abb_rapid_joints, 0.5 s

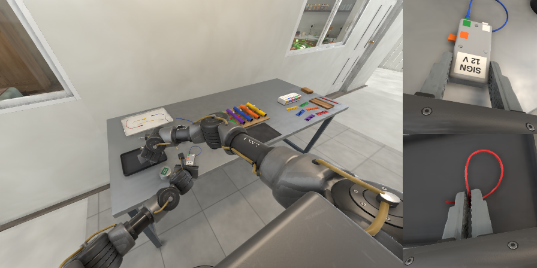R joints 76 8 -99 67 -44 -39 -49, 713 -50 34, 64 6 -76, 10 -100 0, 6. L joints 40 -10 -77 70 8 -50 -134, 568 -221 18, 69 -47 -56, -56 -83 0, 43. Torso joints 791. Camera 124 -41 646, 66 -37 -65, -49 -87 0
T_ROB_R: MoveAbsJ [75.6,7.9,-99.3,67.1,-44.5,-39.2,-49.2], vmax, fine, tool0;
T_ROB_R: g_MoveTo 6.2;
T_ROB_L: MoveAbsJ [40.5,-9.9,-77.0,70.2,7.9,-50.1,-134.1], vmax, fine, tool0;
T_ROB_L: g_MoveTo 43.2;
Set_torso [791.2];

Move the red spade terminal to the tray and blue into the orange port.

T_ROB_R: MoveAbsJ [74.7,7.7,-100.2,66.0,-42.5,-39.0,-50.2], vmax, fine, tool0;
T_ROB_R: g_MoveTo 18.2;
T_ROB_L: g_MoveTo 33.7;
